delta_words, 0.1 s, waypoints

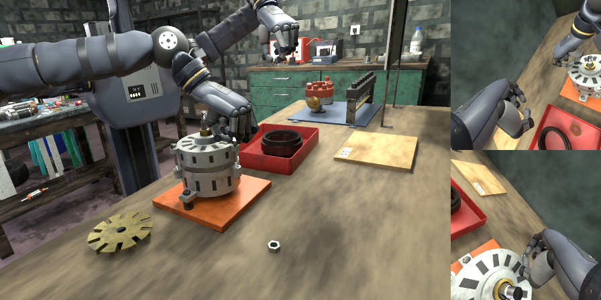R 0 204 528, 0 100 0, 96 0 -29, 0, tips 17 36 106, 18 57 108, 6 43 69, -10 40 61, -21 40 55. L 113 73 708, 0 100 -1, -39 1 92, 6, tips 18 -32 106, 18 -62 108, 7 -44 74, -10 -40 66, -21 -39 60. Camera 345, -3 37 93, 100 9 0

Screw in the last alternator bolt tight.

R left 3 cw 37t501509495i502489494m500500496r500501496l500500498 L up 1 tipaway 0 close 1t500500500i500500501m500500500r500500499l500500500
